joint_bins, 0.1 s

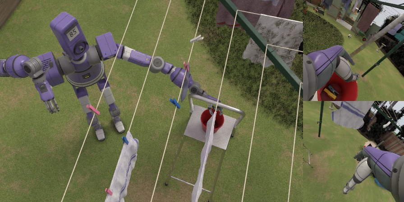R joints 7 138 60 92 121 -92 42, 362 -193 1478, 0 0 -100, 100 0 0, 96, tips 15 -12 123, 21 106 124, 4 106 125, -13 107 122. L joints 77 57 -77 25 132 -6 35, 610 688 1011, 87 -16 -46, -16 -99 5, 19, tips 15 -23 124, 15 -70 125, 6 -43 74, -10 -40 66. Torso joints 501. Camera 1288 44 3038, -42 13 -90, 38 92 -4

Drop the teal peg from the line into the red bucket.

128 128 128 128 128 128 128 255 128 128 128 128 128 128 128 128 128 128 128 128 133 131 126 133 127 135 130 49 128 128 128 128 128 128 128 128 128 128 128 128 128
